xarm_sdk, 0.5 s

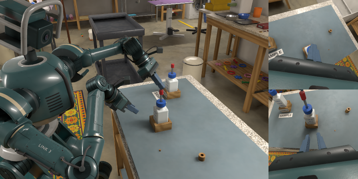R 391 81 168, 51 45 -73, 67 -74 0, 25. L 491 181 232, 61 -7 -79, -11 -99 0, 0. Base. Camera 601 -647 703, -23 83 -50, 97 25 -3
right.set_servo_cartesian([390.6, 81.3, 167.9, 179.8, -42.9, 42.3])
right.set_gripper_position(190)
left.set_servo_cartesian([491.1, 180.8, 231.8, -179.9, -37.9, -6.5])
left.set_gripper_position(0)
base.move(0.0, 0.0, 0.0)

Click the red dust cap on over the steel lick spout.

left.set_servo_cartesian([491.0, 180.7, 217.0, -179.9, -37.9, -6.5])
left.set_gripper_position(3)
